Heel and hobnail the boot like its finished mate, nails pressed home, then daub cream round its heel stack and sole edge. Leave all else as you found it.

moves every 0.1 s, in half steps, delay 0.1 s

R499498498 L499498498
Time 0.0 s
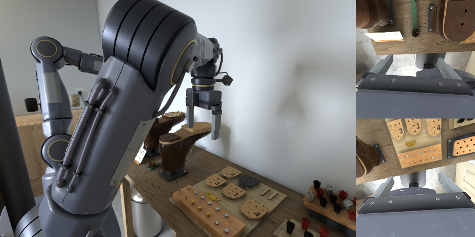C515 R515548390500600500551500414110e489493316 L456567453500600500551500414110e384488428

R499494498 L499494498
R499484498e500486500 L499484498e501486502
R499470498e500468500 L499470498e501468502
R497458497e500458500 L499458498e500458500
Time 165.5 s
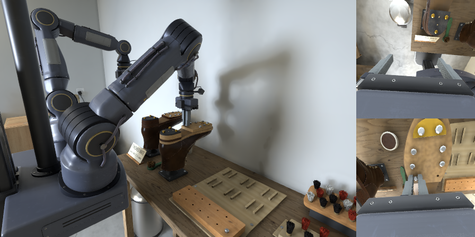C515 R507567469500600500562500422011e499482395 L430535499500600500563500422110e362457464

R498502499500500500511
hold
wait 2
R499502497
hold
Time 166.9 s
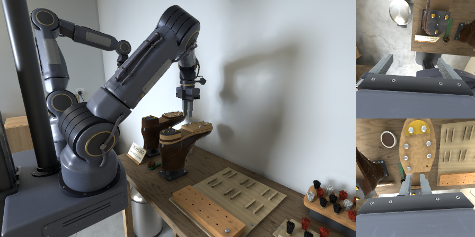C515 R508554461500600500562500422022e497476385 L430536500500600500563500422110e362457464

R521538403
R521542403
R520542405
R521544403
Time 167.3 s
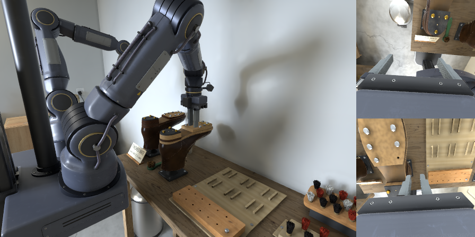C515 R513561440500600500562500422022e497471369 L430536499500600500563500422110e363457464

R521544403
R519540406
R520542405
R520542405e493502454
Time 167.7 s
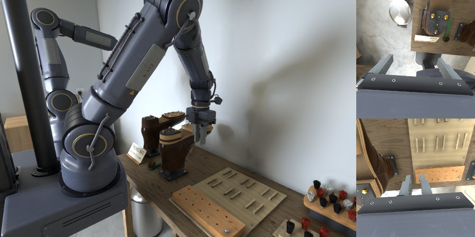C515 R518571419500600500562500422022e494469357 L430536499500600500563500422110e363457464

R520542405
R520542405
R520542405
R520542405
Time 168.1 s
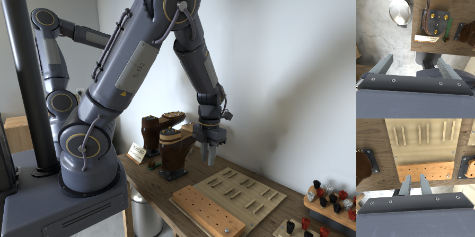C515 R523581398500600500562500422022e492469348 L430535499500600500563500422110e363457464

R520542405
R520542405
R518548408
R517554413
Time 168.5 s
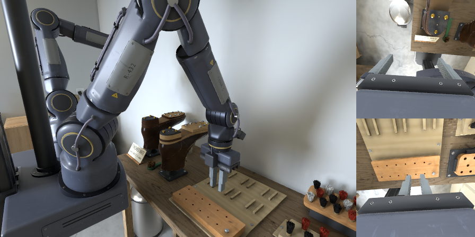C515 R528592374500600500562500422022e493472340 L430535499500600500563500422110e363457464

R515562432
R509568458e542544485
R502564478
R501548491
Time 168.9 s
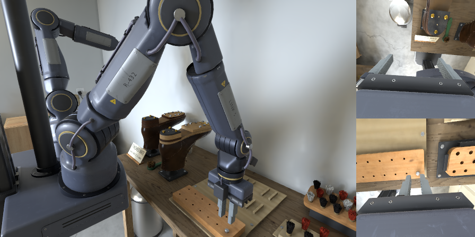C515 R531606361500600500562500422022e501481336 L430535499500600500563500422110e363457464

R498526499
hold
hold
hold
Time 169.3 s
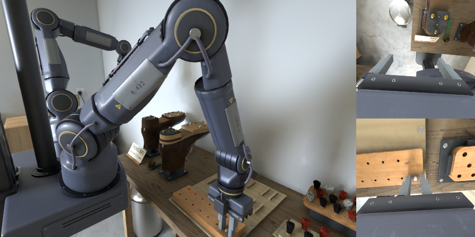C515 R531612361500600500562500422022e504483337 L430535499500600500563500422110e363457464

hold
R500498500500500500479
hold
hold
hold
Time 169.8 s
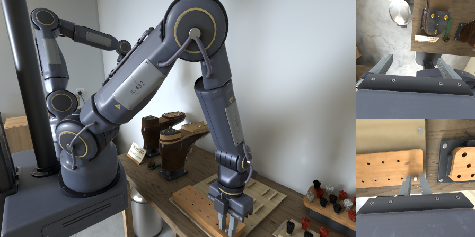C515 R531611361500600500562500422012e504483337 L430535499500600500563500422110e363457464

hold
hold
R497492501
R497478501
R496462511
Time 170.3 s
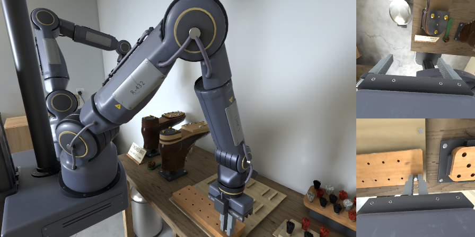C515 R531611361500600500562500422011e503483337 L430535499500600500563500422110e363457464

R491448530
R490444555
R486446578
R483450590
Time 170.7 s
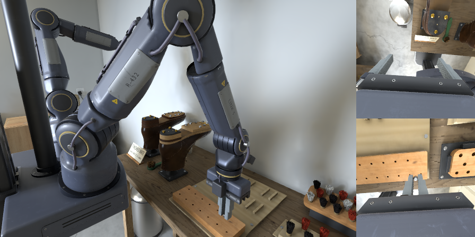C515 R530601368500600500562500422011e498477339 L430535499500600500563500422110e363457464

R484452593
R485450596
R483450595e499492529
R482452592e503496530
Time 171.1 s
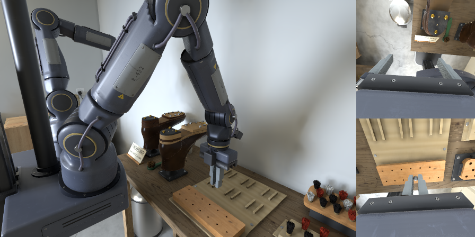C515 R526589391500600500562500422010e496472348 L430536499500600500563500422110e363457464

R484452593e505496534
R484452593
R483450595
R482452592
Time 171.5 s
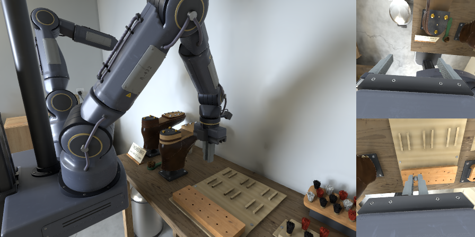C515 R523579409500600500562500422010e497471354 L430535499500600500563500422110e363457464

R483450595
R484452593
R485452591
R482452592
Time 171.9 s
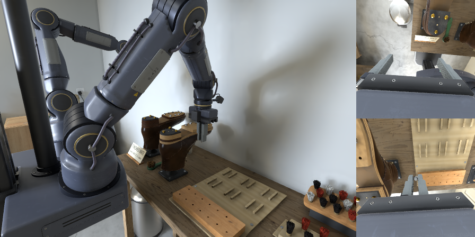C515 R520569430500600500562500422011e498472365 L430536499500600500563500422110e363457464

R484452593
R485462587e508520561
R486480578e510524557
R490502552
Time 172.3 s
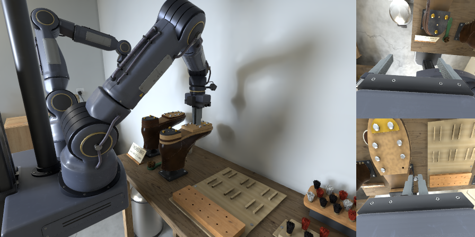C515 R516558453500600500562500422011e500476382 L430536500500600500563500422110e363457464

R495520525
R498522503
R499510497
hold
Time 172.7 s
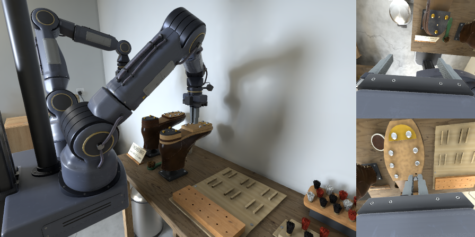C515 R515562458500600500562500422011e500478385 L430536499500600500563500422110e362457464

R499500497
hold
hold
R499508497
R499516497
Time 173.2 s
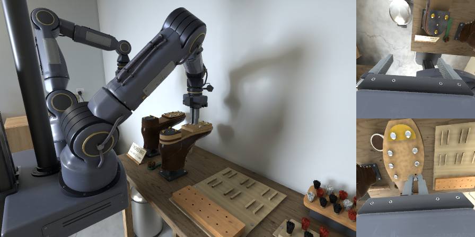C515 R515563458500600500562500422011e501479385 L430536499500600500563500422110e363457464

R498516499
R498512499
R499512497
R499512497
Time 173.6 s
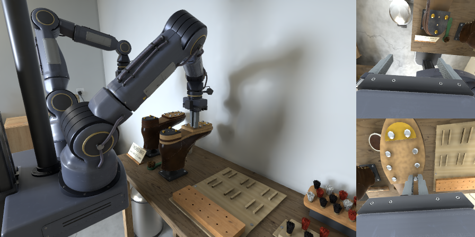C515 R515566458500600500562500422011e501480386 L430536499500600500563500422110e363457464

hold
hold
R498502499500500500510
hold
hold
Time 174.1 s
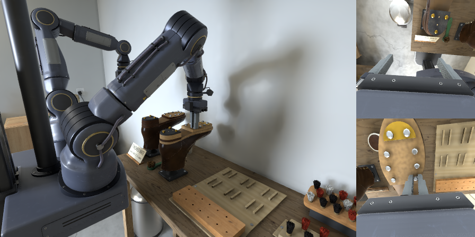C515 R515567458500600500562500422011e501480386 L430536499500600500563500422110e363457464

hold
R498492499
R498480499
R498478499500500500479
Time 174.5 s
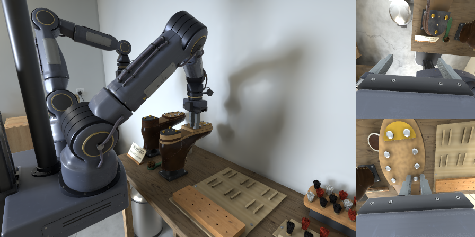C515 R515566458500600500562500422021e501479386 L430536499500600500563500422110e363457464

R499486497
hold
hold
hold
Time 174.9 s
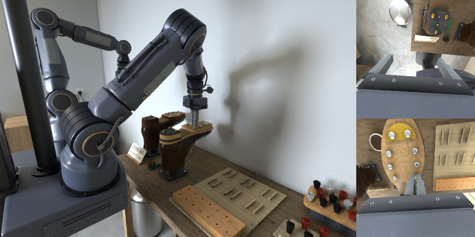C515 R515564458500600500562500422000e501479386 L430536499500600500563500422110e363457464

hold
R498504499
R498514499
R499524497
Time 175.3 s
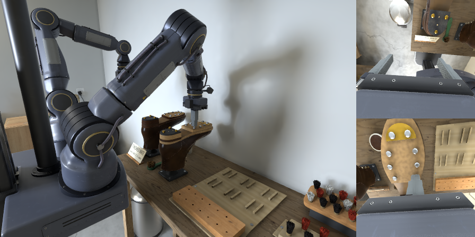C515 R515565458500600500562500422000e501479386 L430536499500600500563500422110e363457464

R499528497
R499536497
hold
R500522496
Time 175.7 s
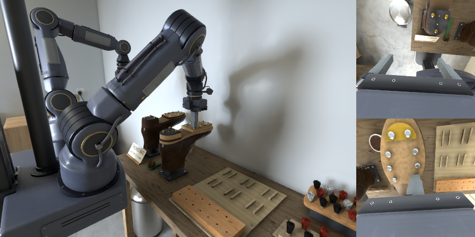C515 R515566458501600501562500422000e501479386 L429535499500600500563500422110e363456464

R500500496
R507488500
R521486508
R527492514
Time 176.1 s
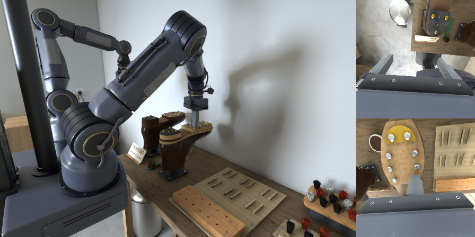C515 R517565459500600499562500422000e501480386 L430536500500600500563500422110e363457464

R528498515
R523504512
R511514504
R503522499e511514502
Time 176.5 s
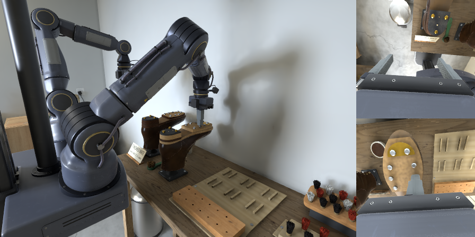C515 R523565462500600500562500422000e503483390 L430536500500600500563500422110e363457464

R498528499
R499534497
hold
R498522496
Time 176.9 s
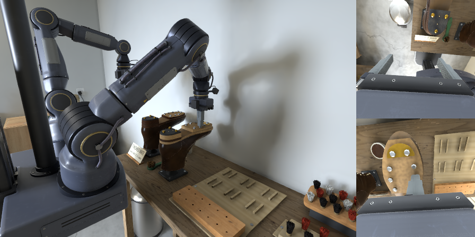C515 R523566462501600501562500422000e504484390 L429535499500600500563500422110e363457464

R498500496
R503488502
R513486513
R519492519
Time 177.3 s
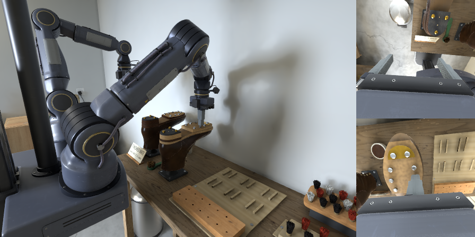C515 R524564464500600500562500422000e503484391 L430536500500600500563500422110e363457464

R523498521
R519504516
R509514505
R500522500
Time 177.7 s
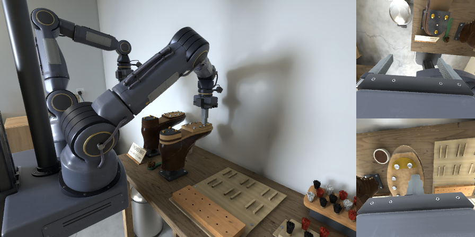C515 R528565467500600500562500422000e504487394 L430536500500600500563500422110e362457464

R499528497
R499534497
hold
R498522496
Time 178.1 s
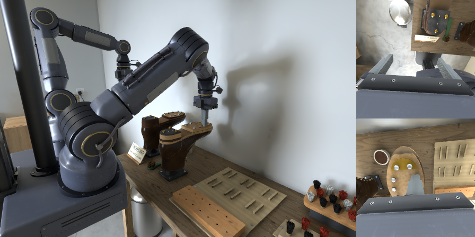C515 R528566467501600501562500422000e505488395 L429535499500600500563500422110e363457464

R498500496
R498488496
R499486497
R497490498
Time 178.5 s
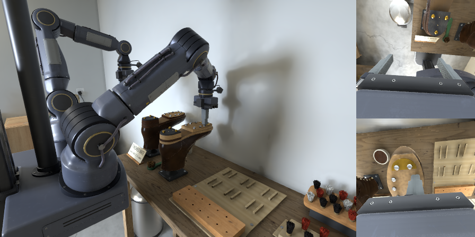C515 R528564467500600500562500422000e504487395 L430536500500600500563500422110e363457464

hold
hold
R507496511
R516494524
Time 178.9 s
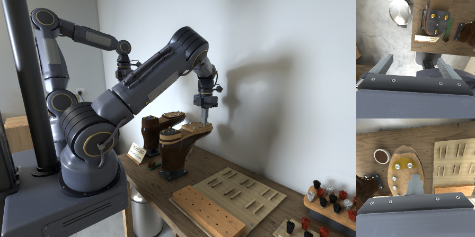C515 R528564467500600500562500422000e504487395 L430535499500600500563500422110e362457464

R519496530
R519500530
R510510518
R502518504
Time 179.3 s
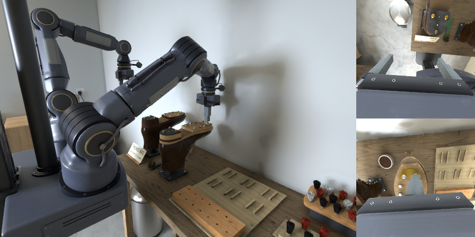C515 R532564474500600500562500422000e504492401 L430536500500600500563500422110e362457464

R499524497e510514499
R500534496
R500536496
R500532496
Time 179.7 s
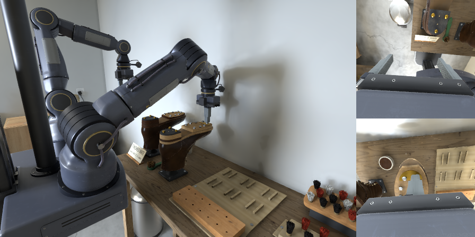C515 R532565474501600501562500422000e505494402 L429535499500600500563500422110e363457464

R500512496
R499492497
R490486508
R481488519
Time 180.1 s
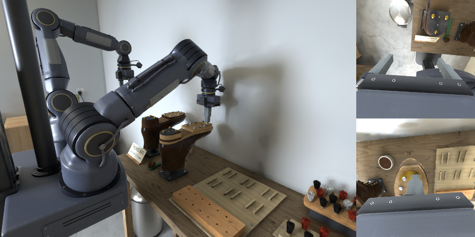C515 R532564475500600500562500422000e504494403 L430536500500600500563500422110e363457464

R475494522
R477500523
R486510515
R496518502
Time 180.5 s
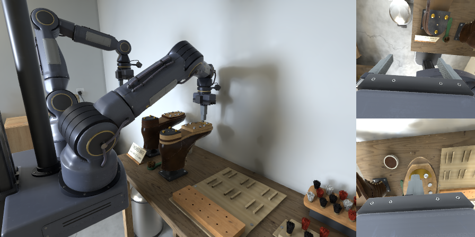C515 R528564480500600500562500422000e502495407 L430535500500600500563500422110e362457464

R499526497
R498534496
R498536496
R499532497
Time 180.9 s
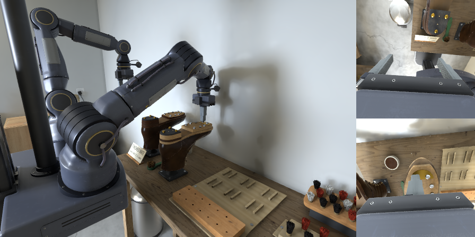C515 R528565480501600501562500422000e502495407 L429535499500600500563500422110e363457464

R498512496
R496492495
R481486493
R464488490
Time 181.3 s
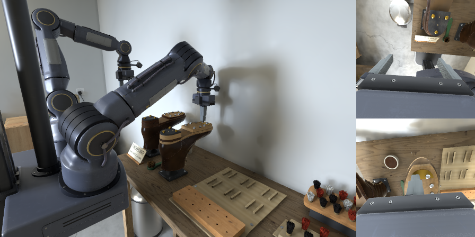C515 R527564480500600499562500422000e501494406 L430536500500600500563500422110e363457464

R456496488
R462504489
R478512494
R492522498e508510498
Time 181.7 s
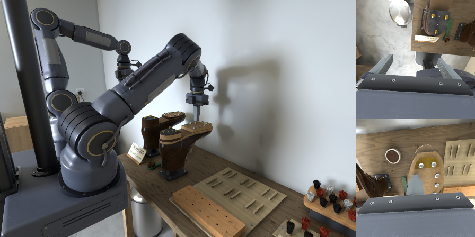C515 R519565478500600500562500422000e500490404 L430535499500600500563500422110e362457464

R501526498
R499534497
R499534497
R499530497
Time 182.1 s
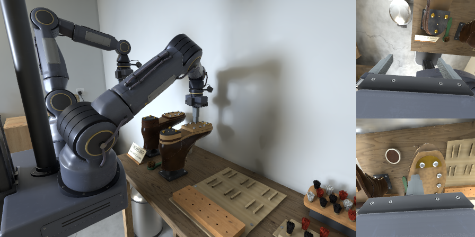C515 R519566478501600501562500422000e501490404 L429535499500600500563500422110e363456464

R499510497 L502500501
R498490496
R487486490
R473488484
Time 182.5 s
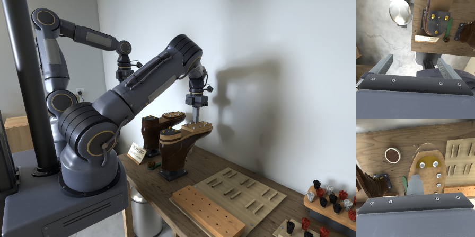C515 R518565478500600499562500422000e500489403 L430536500500600500563500422110e363457464

R467494480
R471500483
R483510490
R493520496
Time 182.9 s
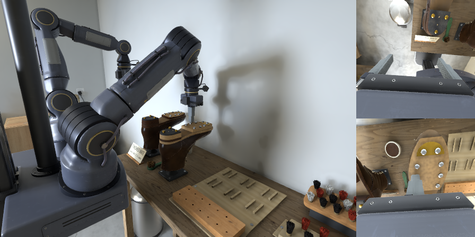C515 R512564475500600500562500422000e499486400 L430535500500600500563500422110e362457464

R499526497
R499532497
R499534497
R500530496
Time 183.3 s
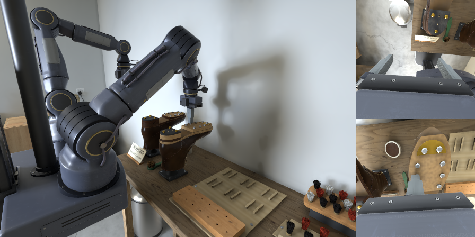C515 R512566475501600501562500422000e500486400 L429535499500600500563500422110e363456464

R500510496
R500490496
R499486497
hold
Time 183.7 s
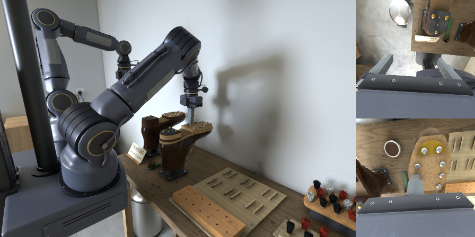C515 R512565475500600500562500422000e499486400 L430536500500600500563500422110e363457464

hold
hold
R489498487
R478498475e502488478
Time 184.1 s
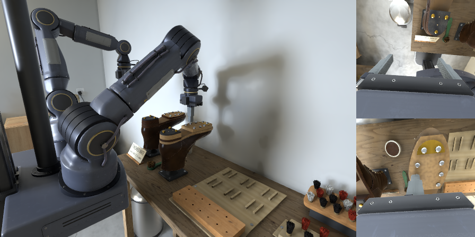C515 R511564474500600500562500422000e499484399 L430536500500600500563500422110e363457464

R474498470
R475502471
R484510484
R494518494
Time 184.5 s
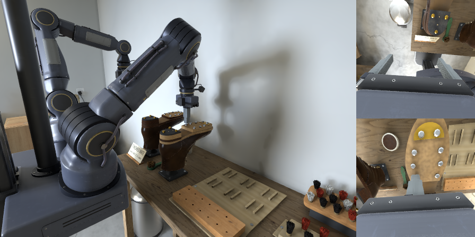C515 R507565469500600500562500422000e499482395 L430535499500600500563500422110e362457464

R499526497
R499534497
R499536497
R499530497
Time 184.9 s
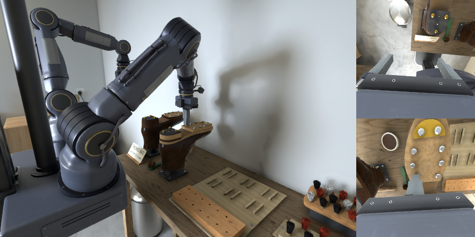C515 R507566469501600501562500422000e499482395 L429535499500600500563500422110e363457464

R499510497
R496490495
R487480487
R473478475
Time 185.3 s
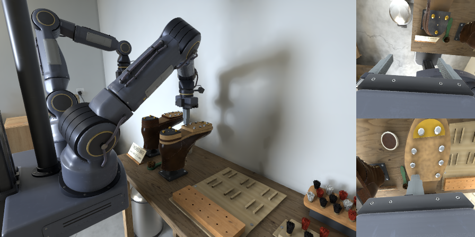C515 R506564468500600500562500422000e498480394 L430536500500600500563500422110e363457464

R460486462
R450494456
R448498455
R449500453e488476465
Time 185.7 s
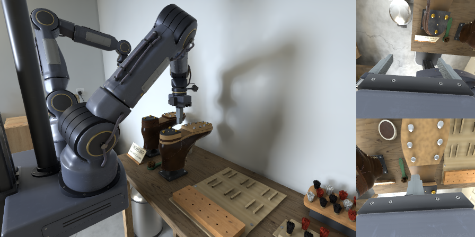C515 R497562461500600500562500422000e495475389 L430535500500600500563500422110e362457464

R454500456e491482469
R462500463
R476508478
R492518493
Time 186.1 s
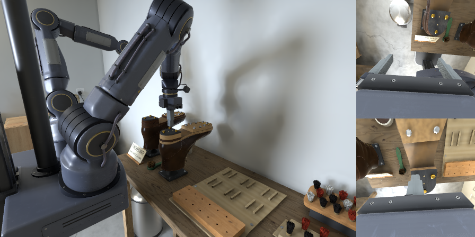C515 R488563452500600500562500422000e492470382 L430535499500600500563500422110e363457464

R498528499
R500532500
R500534500
R500530500
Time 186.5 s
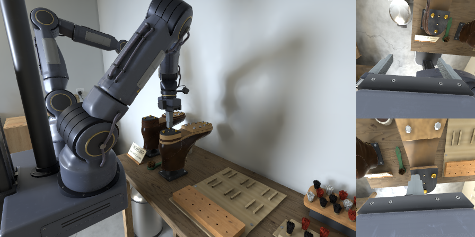C515 R488564452501600500562500422000e492470382 L429535499500600500563500422110e363457464

R500512500
R502492497
R513486482
R526490464
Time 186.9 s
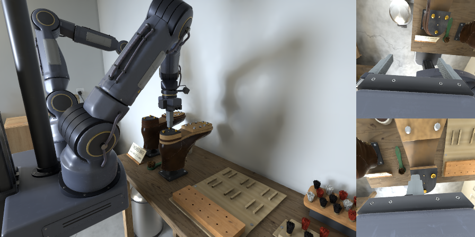C515 R489563451500600499562500422000e492470380 L430536500500600500563500422110e363457464

R531496456
R529500459
R519508476
R506518490
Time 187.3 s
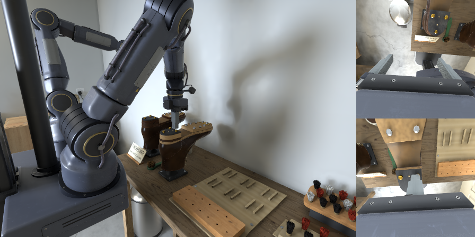C515 R495563443500600500562500422000e492469374 L430535499500600500563500422110e363457464

R499526497
R498532499
R498534499
R499530497
